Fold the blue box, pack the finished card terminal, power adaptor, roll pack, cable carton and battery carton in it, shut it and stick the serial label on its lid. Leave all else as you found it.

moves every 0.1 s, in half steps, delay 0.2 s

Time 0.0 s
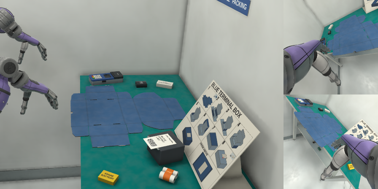C527 R411662520500600500581500559096t515488623i521606624m504606625r487607622e363668464 L381646603500600500419500441096t515512623i521394624m504394625r487393622e320620648

hold
R500496500 L500496500
R500484500e502488502 L500484500e494478499
R500470498e503476504 L498468498e490458497
R498458498e502464502 L498456500e489450495
R498450500e504454501 L500450500e489448493
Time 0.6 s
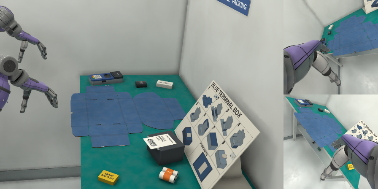C527 R411658520500600500581500559096t515488623i521606624m504606625r487607622e363665465 L381642603500600500419500441096t515512623i521394624m504394625r487393622e319615647

R500448502e504452499 L500450500e489448493
R500456500502500498500e500460500 L500456500502500498500e491454495
R500460500e498464500 L500460500e492458497
R500462500500500500500e500460500 L500460500e494458497
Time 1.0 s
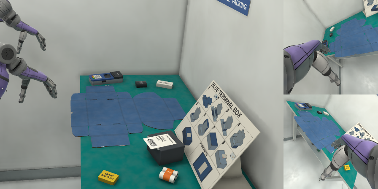C527 R411647520500600501581499559096t515488623i521606624m504606625r487607622e364655465 L381631603500600500419501441096t515512623i521394624m504394625r487393622e317604646

R500458500e500456500 L500458500e491456495
R500458500e500458500 L500460500e491456495
R500462500e498460500 L500462500e492458497
R500462500e498460500 L500462500e492456497
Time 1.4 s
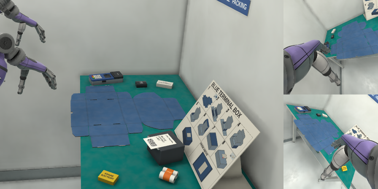C527 R411638520500600501581499559096t515488623i521606624m504606625r487607622e364646465 L381622603501600501419501441096t515512623i521394624m504394625r487393622e315594645

R500460500e498458500 L500460500e491454495
R502466500e496464501 L500468502e492458497
R502482502e496476501 L502482502498500502500e494468499
R502498502498500502500 L502498502
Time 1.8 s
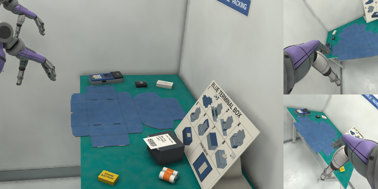C527 R411630520500600501581499559096t515488623i521606624m504606625r487607622e363637465 L381613603501600501419501441096t515512623i521394624m504394625r487393622e313584644

hold
hold
hold
hold
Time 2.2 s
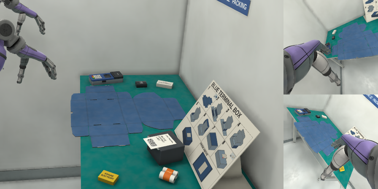C527 R412630520499600500581501559096t515488623i521606624m504606625r487607622e363635465 L381613603500600500419500441096t515512623i521394624m504394625r487393622e313583644

B501500499
B506498495
B516496488
B527493480
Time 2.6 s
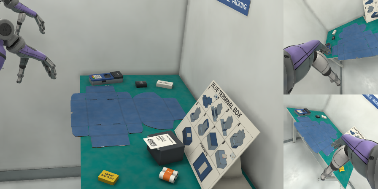C527 R412629520500600500581500558096t515488623i521606624m504606625r487607622e363635464 L382613603500600500419500442096t515512623i521394624m504394625r487393622e314583644

R506502503500500500500 B538490472
B546487465
B553484459
B557483456
